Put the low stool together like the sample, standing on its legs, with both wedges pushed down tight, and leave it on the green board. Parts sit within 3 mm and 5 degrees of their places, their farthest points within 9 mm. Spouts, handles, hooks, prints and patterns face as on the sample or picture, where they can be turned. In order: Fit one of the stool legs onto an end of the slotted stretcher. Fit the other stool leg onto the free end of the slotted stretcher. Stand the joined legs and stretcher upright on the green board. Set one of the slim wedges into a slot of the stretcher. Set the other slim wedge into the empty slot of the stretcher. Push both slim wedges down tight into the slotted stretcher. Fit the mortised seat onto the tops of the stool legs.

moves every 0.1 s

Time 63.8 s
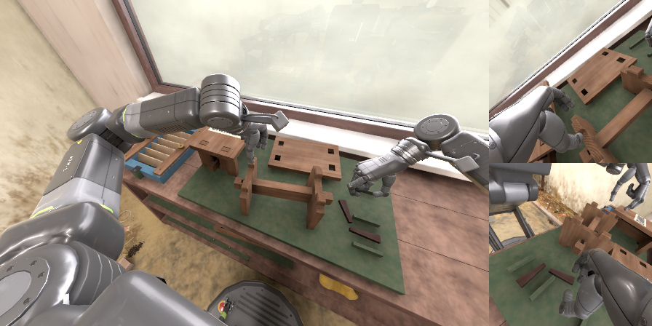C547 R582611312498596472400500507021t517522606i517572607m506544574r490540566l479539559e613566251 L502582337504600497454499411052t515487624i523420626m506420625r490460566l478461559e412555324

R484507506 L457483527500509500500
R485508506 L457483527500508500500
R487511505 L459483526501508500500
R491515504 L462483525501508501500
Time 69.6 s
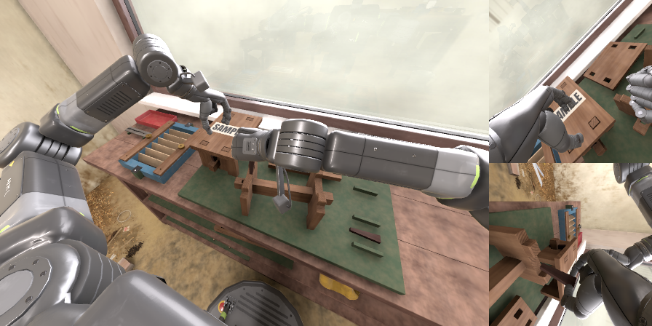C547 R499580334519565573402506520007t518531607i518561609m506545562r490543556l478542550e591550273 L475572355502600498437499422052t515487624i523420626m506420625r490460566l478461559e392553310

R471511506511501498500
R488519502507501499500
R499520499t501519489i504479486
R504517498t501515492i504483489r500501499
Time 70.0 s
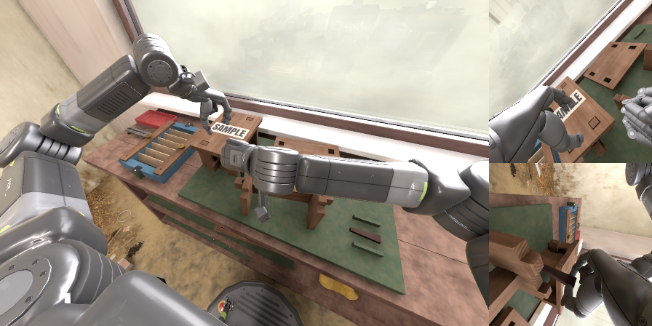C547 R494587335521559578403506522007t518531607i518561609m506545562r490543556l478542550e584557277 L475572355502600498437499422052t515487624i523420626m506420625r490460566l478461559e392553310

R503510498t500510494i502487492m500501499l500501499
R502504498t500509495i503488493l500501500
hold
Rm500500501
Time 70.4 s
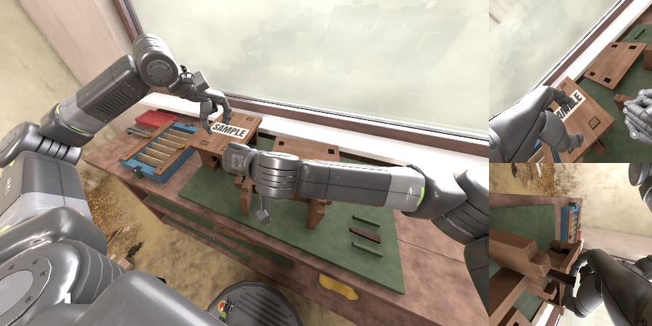C547 R494589335521559578402505521008t518531607i520561609m506546561r490544555l478543550e585559276 L475572355502600498437499422052t515487624i523420626m506420625r490460566l478461559e392553310

hold
R501500499
R501502500501500501500
R500505500501501502500
R500507499501501502500
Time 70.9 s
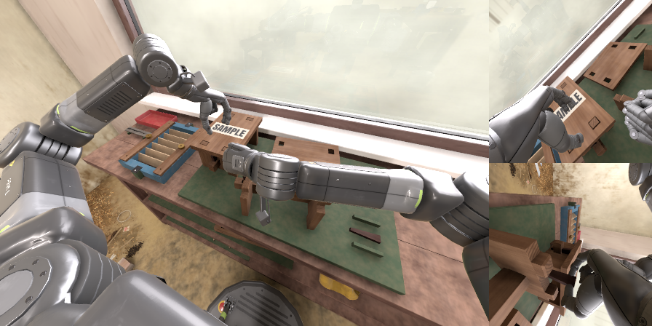C547 R494590335520558579403504522007t517531607i521561609m506546562r490544555l478543550e585561276 L475572355502600498437499422052t515487624i523420626m506420625r490460566l478461559e392553310

R500507499501500502500
R501506499503500501500
R501504499506500499500
R500502496509500498500
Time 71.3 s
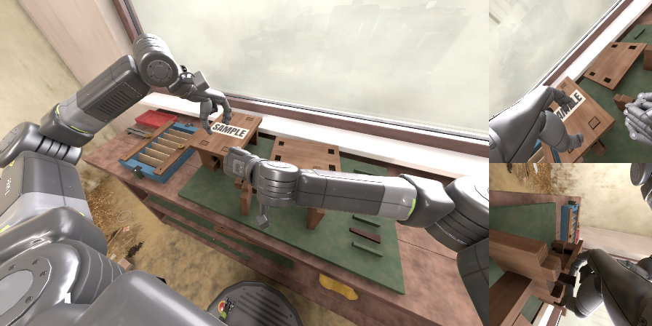C547 R494593335520555581403502522007t517531607i521561609m506546562r490544555l478543550e585565275 L475572355502600498437499422052t515487624i523420626m506420625r490460566l478461559e392553310

R499501494511500497500e498508500
R499500492512500497500t502508496r500499500l501499501e497508500
R499500492511500497500t502511495i500486492
R499501491511500497500t503513493i501484490
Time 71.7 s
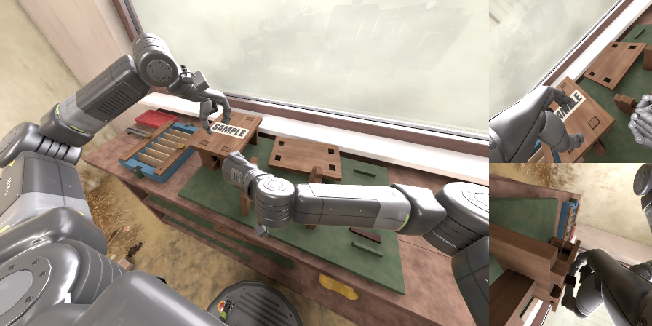C547 R494593333522541589403502523007t517531607i520561609m506546562r490543556l478542551e585568275 L475572355502600498437499422052t515487624i523420626m506420625r490460566l478461559e392553310

R499502492510500498500t503515492i501482489
R498501493508500498500t504518490i505480487
R499501494506500498500t504520488i505479485
R499501495504500499500i504478484
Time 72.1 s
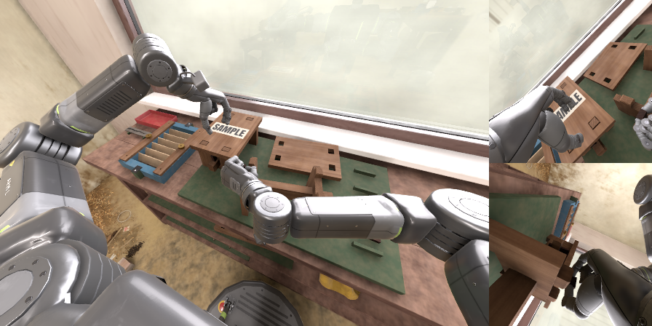C547 R493593331523530593403503523008t517531607i518561609m506546562r490543556l478542551e584572275 L475572355502600498437499422052t515487624i523420626m506420625r490460566l478461559e392553310

Rt504521488
hold
hold
Rt502512494i502487492
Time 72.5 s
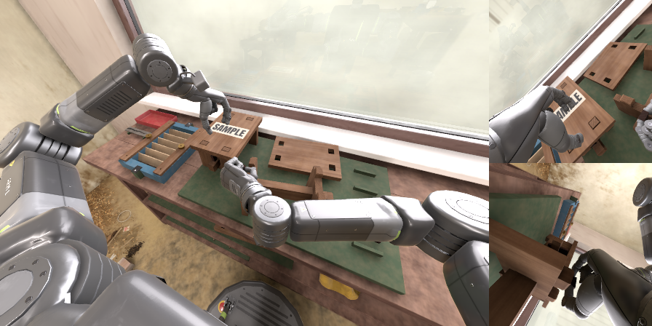C547 R493592331523528593403502523008t517531607i518561609m506546562r490543556l478542551e584572274 L475572355502600498437499422052t515487624i523420626m506420625r490460566l478461559e392553310

Rt500501500i500498500
Rt500499500i500501500
R501500500t500498500i500502500
Rt501497500i500502500
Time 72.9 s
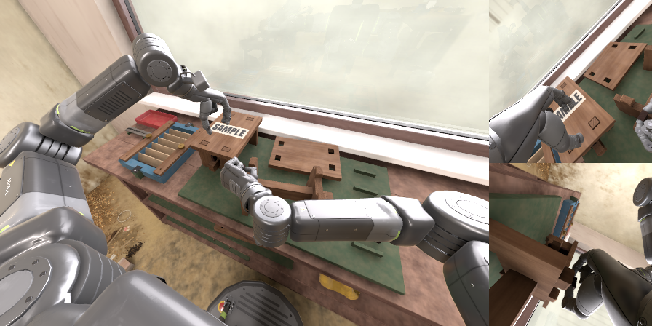C547 R493593331523529593403502523010t516529607i518563609m506546562r490543556l478542551e584572274 L475572355502600498437499422052t515487624i523420626m506420625r490460566l478461559e392553310

Rt501497500i500503500
Rt500493500i499508499m500499504r500499502l500499501
Rt499490500i498512498m500498507r500498506l501498505
Rt499489502i498514500m500498507r500500505l500499504
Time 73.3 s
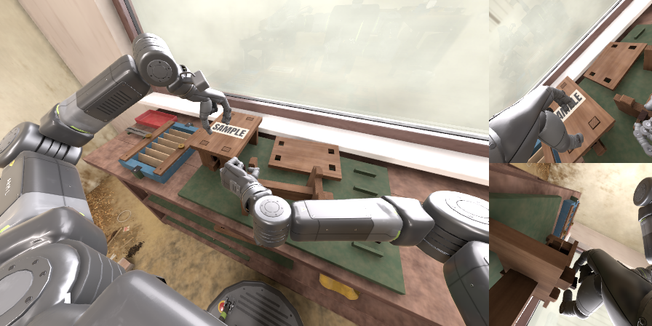C547 R493593331523529593403502523020t516522607i517571608m506544566r490542558l478540553e584573274 L475572355502600498437499422052t515487624i523420626m506420625r490460566l478461559e392553310

Rt499492501m500499507r500499503l500499503
Ri500504501m500500505r500500502l500500502
Ri500501500r500500502
Rr500500502l501500502
Rm500500501r500500502
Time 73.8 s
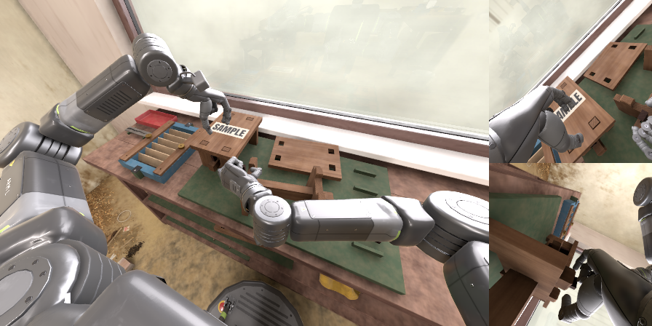C547 R493593331523529593403502523032t515514608i516580609m506544574r490541564l479540557e584573274 L475572355502600498437499422052t515487624i523420626m506420625r490460566l478461559e392553310

Rr500500502l500500502
Rr500500502l500500502
R500498498
R500496496r500499501
R499492494
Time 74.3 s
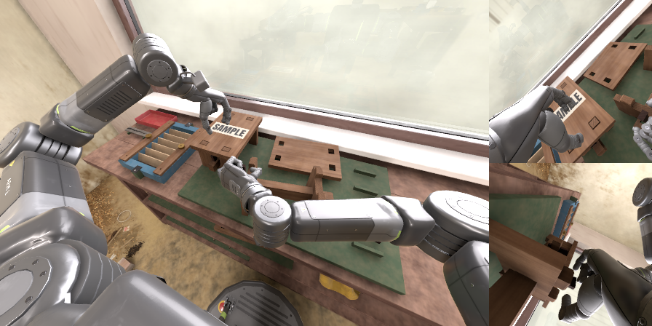C547 R493592330523529593403502523032t515514608i516580609m506543574r490541566l478539559e584572274 L475572355502600498437499422052t515487624i523420626m506420625r490460566l478461559e392553310

R499487492
R500480491
R502473489499501501500
R510472489497503503500e505482502
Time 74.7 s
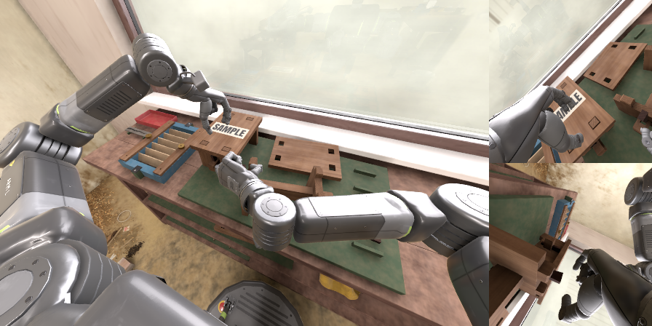C547 R493584326523530593403501524032t515514608i516580609m506543574r490540566l478540559e584569275 L475572355502600498437499422052t515487624i523420626m506420625r490460566l478461559e392553310

R524479487495506505500e514488495
R537488487493509508500e524498487
R547496486490512511500e531504481
R552501486489513512500e535506476
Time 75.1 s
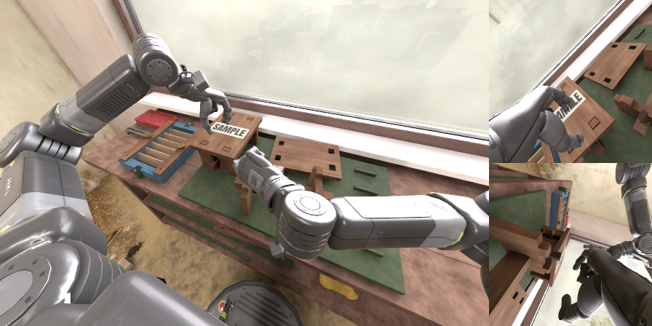C547 R509580321530543585407493537032t515514608i516580609m506543574r490540566l478540559e593566270 L475571355502600498437499422052t515487624i523420626m506420625r490460566l478461559e392553310

R553502486489513511500e536506472
R553502486489513511500e535504469
R553502486489514511500e535503466
R553503486490514512500e533502463
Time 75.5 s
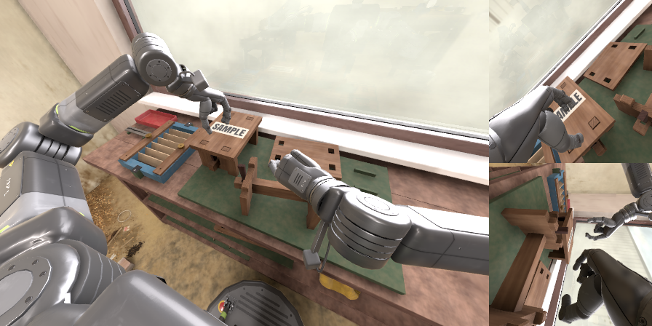C547 R531582315536561570418486555032t515514608i516580609m506543574r490540566l478540559e608568257 L475571355502600498437499422052t515487624i523420626m506420625r490460566l478461559e392553310

R553502486491515512500
R553502486491515511500
R553502486491515511500
R551503487492515511500
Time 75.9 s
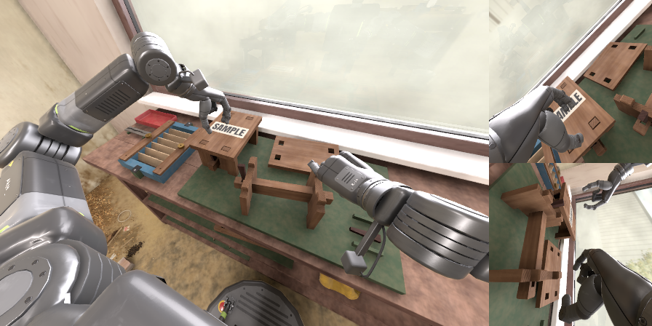C547 R552584309538575554434481572032t515514608i516580609m506543574r490540566l478540559e620568240 L475571355502600498437499422052t515487624i523420626m506420625r490460566l478461559e392553310

R547503488492516511500
R539504489492516511500e513494468
R528505492492516511500
R518505495493516510500
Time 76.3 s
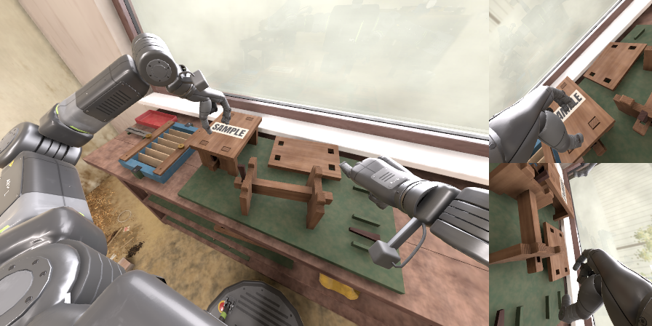C547 R566587305535586537455481587032t515514608i516580609m506543574r490540566l478540559e626567227 L475571356502600498437499422052t515487624i523420626m506420625r490460566l478461559e391553310

R512506496494517510500
R510506497494517510500
R509507496494517510500
R509507496495517509500
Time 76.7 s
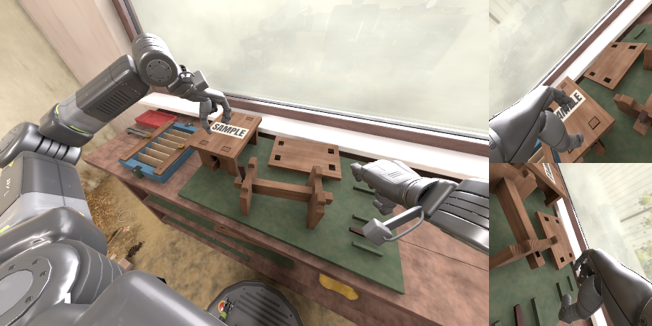C547 R570590304530592523476484596032t515514608i516580609m506543574r490540566l478540559e626568227 L475571355502600498437499422052t515487624i523420626m506420625r490460566l478461559e392553310

R509507496495517509500
R509508495495517509500
R507511493495518509500
R502517488496519508500
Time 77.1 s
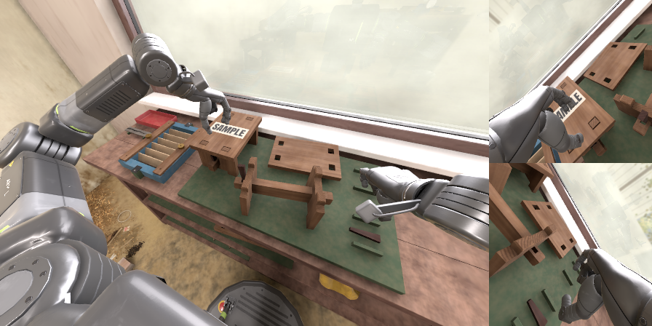C547 R573594301522597510502489599032t515514608i516580609m506543574r490540566l478540559e625571228 L475571355502600498437499422052t515487624i523420626m506420625r490460566l478461559e391553310

R496524482497519508500
R490532477497518508500e495517501
R487536475497518508500
R488536477497516507500
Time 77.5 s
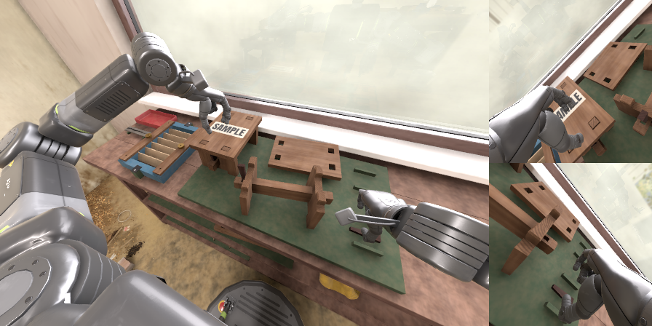C547 R568608292510599500532496595032t515514608i516580609m506543574r490540566l478540559e623577229 L475571355502600498437499422052t515487624i523420626m506420625r490460566l478461559e392553310

R491534482497512505500
R495529489498507503500
R497520495
R499512498
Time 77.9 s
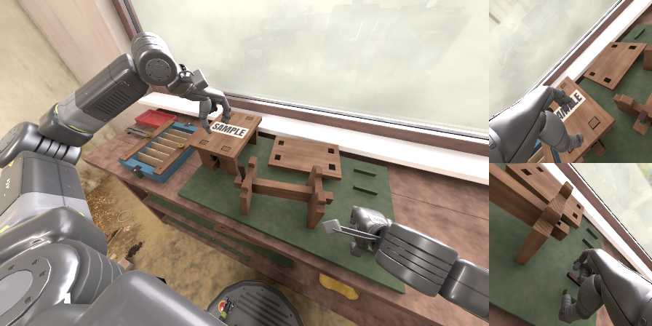C547 R566619288506600497540500592032t515514608i516580609m506543574r490540566l478540559e620585227 L475571355502600498437499422052t515487624i523420626m506420625r490460566l478461559e392553310

hold
hold
hold
R512504494500501500500
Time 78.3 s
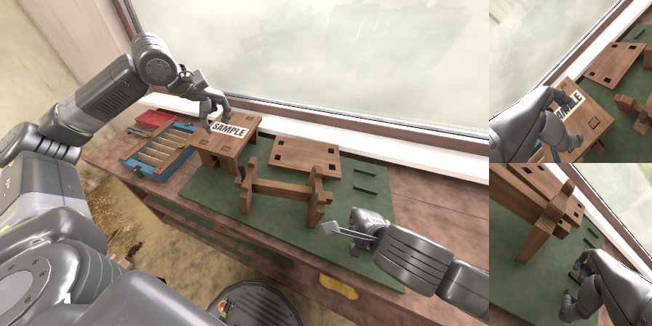C547 R566620288506600497540500592032t515514608i516580609m506543574r490540566l478540559e620586226 L475571355502600498437499422052t515487624i523420626m506420625r490460566l478461559e392553310

R521510490
R518514491
R508514495
R505510497
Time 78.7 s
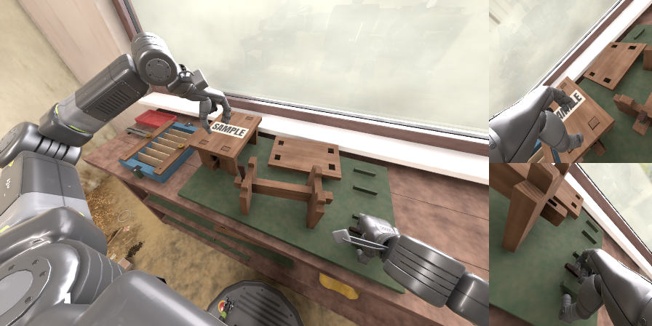C547 R572625286506600498541500591032t515514608i516579608m506543574r490540566l478540559e623585217 L475571355502600498437499422052t515487624i523420626m506420625r490460566l478461559e391553310

R507506496
R512505494e505491486
R514504493i499501502
R516503492
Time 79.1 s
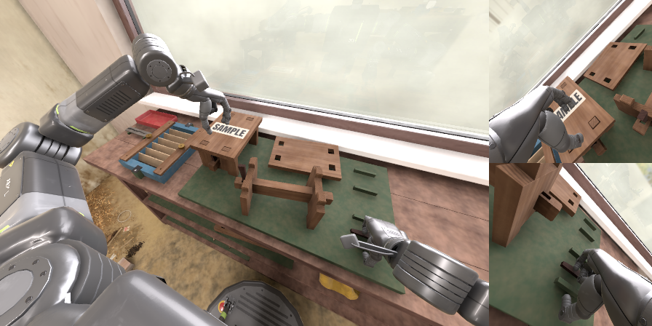C547 R577626284507600498541499591031t515514608i516578607m506543574r490540566l478540559e625583212 L475571356502600498437500422052t515487624i523420626m506420625r490460566l478461559e392553310

R514503492i499502503
R510501494
R507498496i499503504
R505494498499500501500i499504503
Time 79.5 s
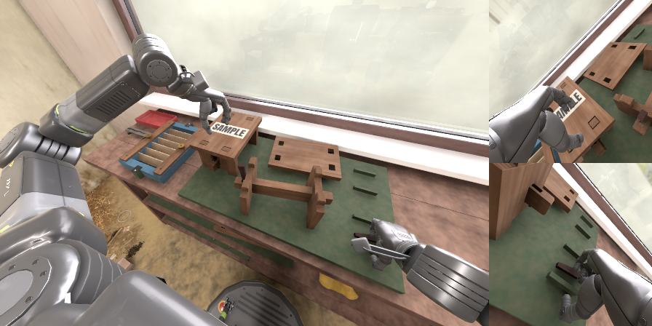C547 R580625282506600498541499591032t515514608i515579610m506543574r490540566l478540559e626580207 L475571356502600498437499422052t515487624i523420626m506420625r490460566l478461559e392553310

R506490499500500502500
R512488501502500507500i500501500
R519489502505500512500i500499499
R525493503507500516500i500498498
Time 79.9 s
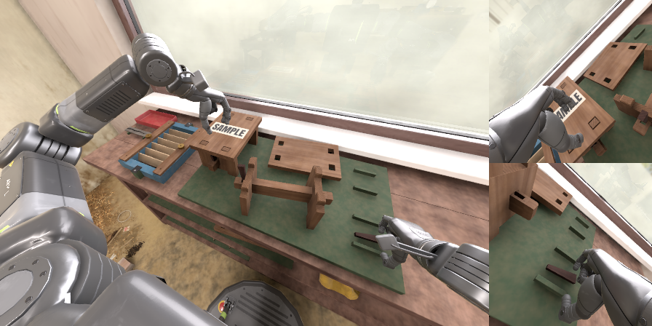C547 R585621283495600502541500591033t515514608i515580610m506543574r490540566l478540559e628574199 L475571356502600498437499422052t515487624i523420626m506420625r490460566l478461559e391553310

R526496504508500518500
R522497504507500516500
R516497503506500511500
R509498502503500506500
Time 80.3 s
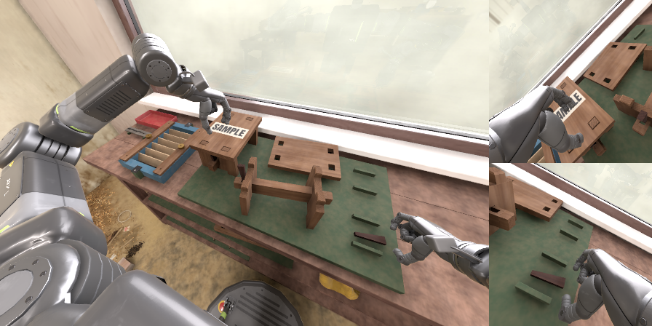C547 R593620285476596511541500591032t515514608i516579609m506543574r490540566l478540559e628566186 L475571356502600498437499422052t515487624i523420626m506420625r490460566l478461559e391553310

hold
hold
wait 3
R499500500
hold
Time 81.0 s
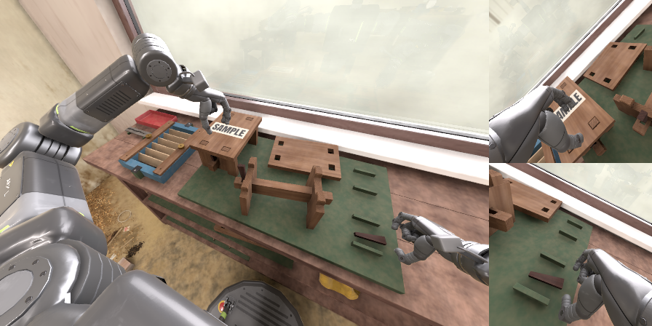C547 R593620285475596511541500591032t515514608i516579609m506543574r490540566l478540559e628566185 L475571356502600498437499422052t515487624i523420626m506420625r490460566l478461559e391553310

R499500500
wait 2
R500499500
R500500500501500501500t501503499i501497499
R499505499503501505500t501505498i501495499
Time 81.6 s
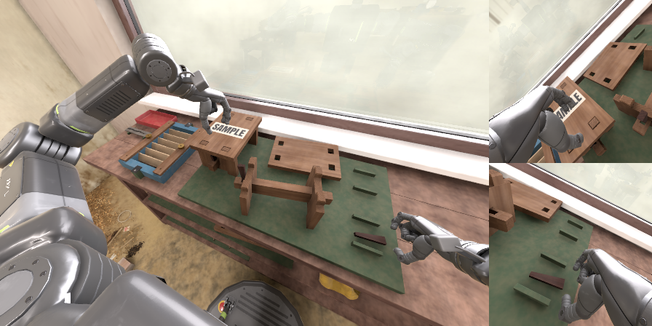C547 R593620285474596511540500591031t515515608i516579609m506543574r490540566l478540559e628566185 L475571356502600498437499422052t515487624i523420626m506420625r490460566l478461559e391553310

R498511498505501509500
R498514498505500511500t501504499i501495499
R498513498505500510500t500502500i500498499
R497510499503500507500t501509498i501492497m500500498r500500498l501500498
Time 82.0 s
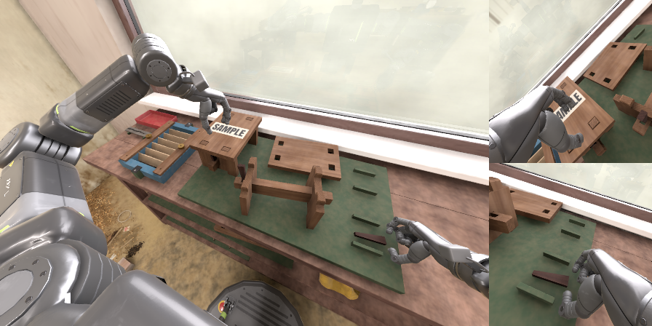C547 R591625285463592516541500591024t516520606i517573607m506543574r490540566l478540559e627565182 L475571356502600498437499422052t515487624i523420626m506420625r490460566l478461559e391553310

R495508500t500502500i500499500m499500500r500500501l501500500
R493504501t500505499i501494499m500500499r500500499l500500499
R493503500t500498501i499503502m500500501r500500501l500500501
R495501499
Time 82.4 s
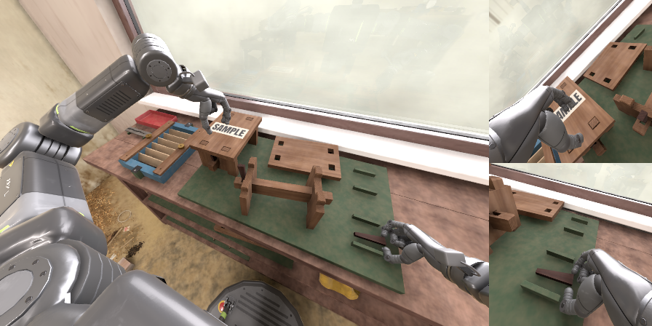C547 R589628285460590518541500591016t516525606i517568606m506543573r490540565l479539559e627567182 L475571356502600498437499422052t515487624i523420626m506420625r490460566l478461559e391553310

R497501499t500497501
Ri500501500
hold
Rt500498500
hold
Rt500498501
R499500500t500504501i500496501
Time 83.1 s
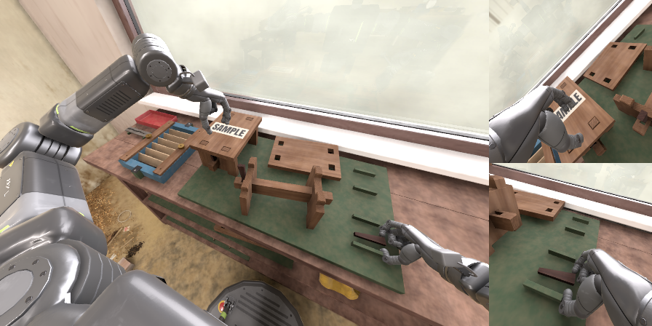C547 R588628285460590518541500591020t517523606i517571607m506543574r490540566l479539559e627567183 L475571356502600498437499422052t515487624i523420626m506420625r490460566l478461559e391553310

R499500501500498500500
R499500501500496500500i500495500
R499500502500496500500t501503500i501495500
Ri501495500
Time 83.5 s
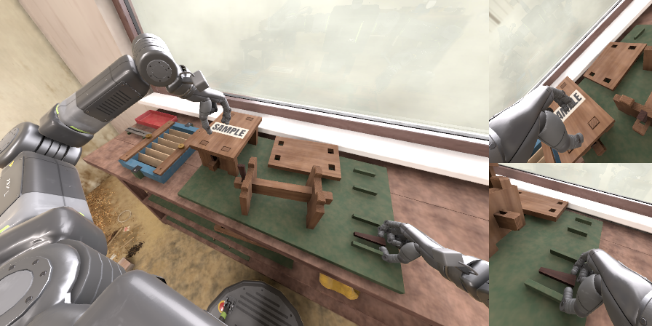C547 R588628286459590516537500593013t517526606i518565608m506543574r490540566l479539559e627567183 L475571356502600498437499422052t515487624i523420626m506420625r490460566l478461559e391553310

Rt501502500i501495500
Rt500503500i500495500
Rt500504500i500495500
Rt500503500i500497500
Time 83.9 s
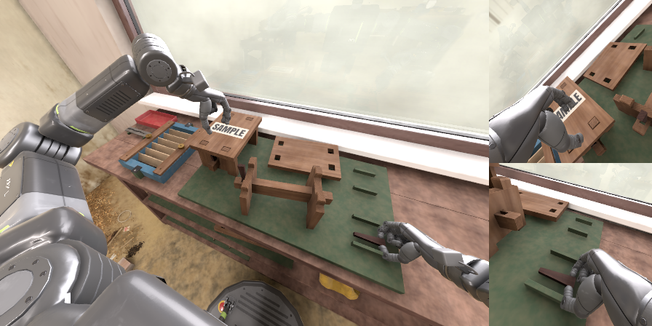C547 R588628286459590516537500593008t517529607i518561609m506543574r490540566l479539559e627567183 L475571356502600498437499422052t515487624i523420626m506420625r490460566l478461559e391553310

Rt501507497i502493496m500500499r500500499l500500499
Rt502514493i503486491m500500497r500500497l500500497
Rt502520489i504480486
Rm500500497r500500497
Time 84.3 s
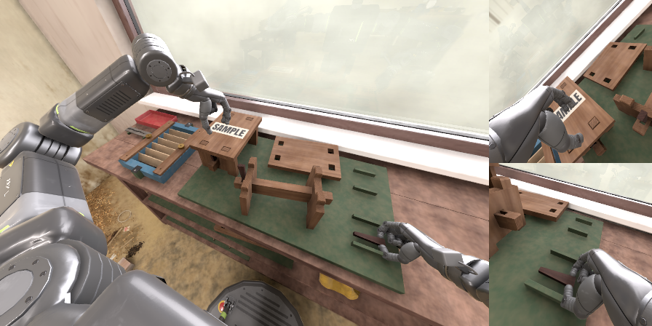C547 R588628286459590516537500593007t518530607i518561608m506543571r490540563l478540557e627567183 L475571356502600498437499422052t515487624i523420626m506420625r490460566l478461559e391553310

Rt502521488i504478486m500500497r500500497l501501498
Rt502521488m500500497l501501498
Ri504478485m500500497r500500497l501501498
Rm500500497l500500498
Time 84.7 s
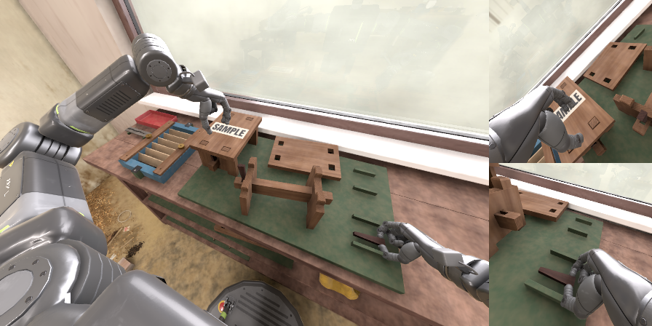C547 R588628286459590516537500593007t518531607i519561609m506544568r490540560l479541554e627567183 L475571356502600498437499422052t515487624i523420626m506420625r490460566l478461559e391553310

Rm500500497r500501497l500500498
R500499500
R500496499m500500497r500501498l500501498
R501489499501499499500
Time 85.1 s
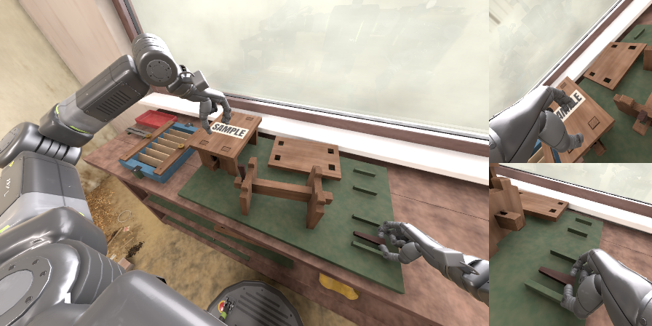C547 R588627285459590516537500593007t518531607i518561609m506544564r490541557l478541552e627567183 L475571356502600498437499422052t515487624i523420626m506420625r490460566l478461559e391553310

R500479500
R498473502502497497500m500502499r499501499
R494472506503493495500
R491476509505489492500
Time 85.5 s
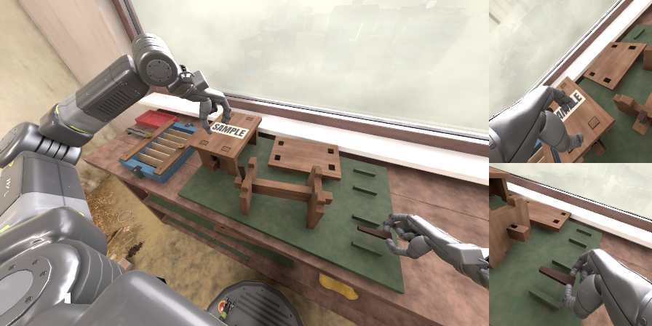C547 R587617287463591517530495595008t518531607i518561609m506545563r490542556l478542551e627565183 L475571356502600498437499422052t515487624i523420626m506420625r490460566l478461559e391553310

R488481511506487489500
R487484512507486488500
R487485512507485488500
R487486511507485488500
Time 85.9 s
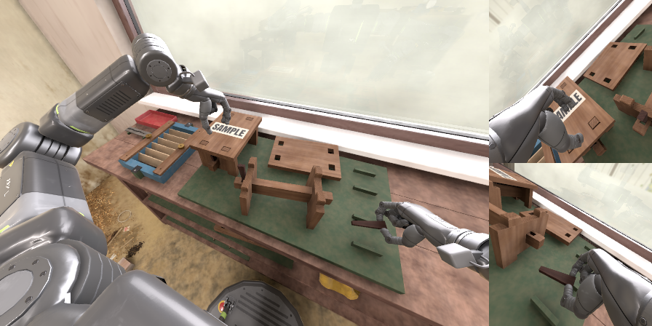C547 R582611292475595519509482598008t518531607i518561609m506545563r490542556l478542551e628567188 L475571356502600498437499422052t515487624i523420626m506420625r490460566l478461559e391553310

R487486511507486488500e502502515
R487486511507486488500e502501516
R487485512507486488500
R487486511507485488500
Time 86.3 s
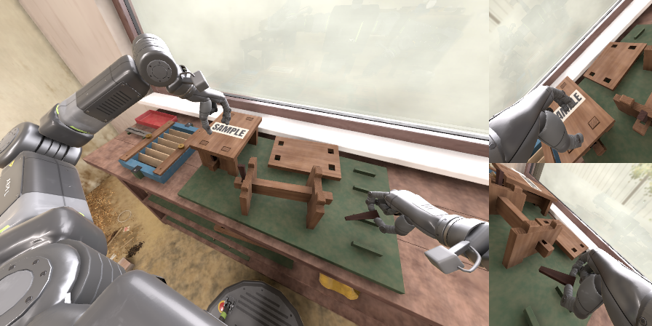C547 R577605297487596525485473595008t518531607i518561609m506545563r490542556l478542551e629568194 L475571356502600498437499422052t515487624i523420626m506420625r490460566l478461559e391553310

R487486511507485488500
R488486511507486488500
R488485511508486488500
R488486511508486488500
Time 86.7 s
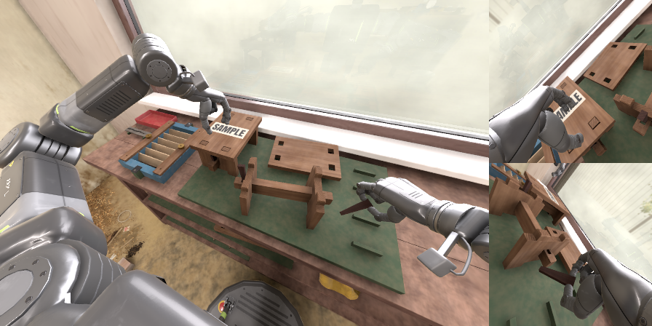C547 R573600302498594533461469587008t518531607i518561609m506545563r490542556l478542551e629569201 L475571356502600498437499422052t515487624i523420626m506420625r490460566l478461559e391553310

R488486511507485488500
R487486511507485488500
R487486510507486488500
R488486510507486488500
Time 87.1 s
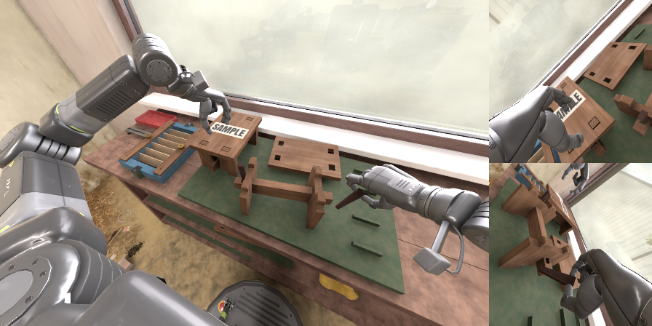C547 R568594307506590542439470573008t518531607i518561609m506545563r490542556l478542551e629568208 L475571356502600498437499422052t515487624i523420626m506420625r490460566l478461559e391553310

R489486510507486488500
R488486511507485488500
R488486510507485488500
R488486510507485488500
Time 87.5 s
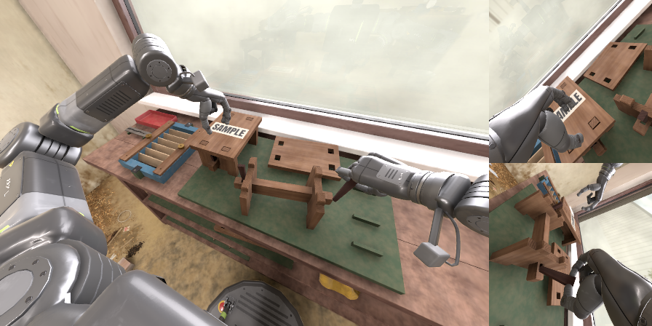C547 R563589312512584553420476556008t518531607i518561609m506545563r490542556l478542551e629566216 L475571356502600498437499422052t515487624i523420626m506420625r490460566l478461559e391553310

R488486510507486488500
R489487510507486488500e498490517
R489487510507486488500
R489489510507486489500
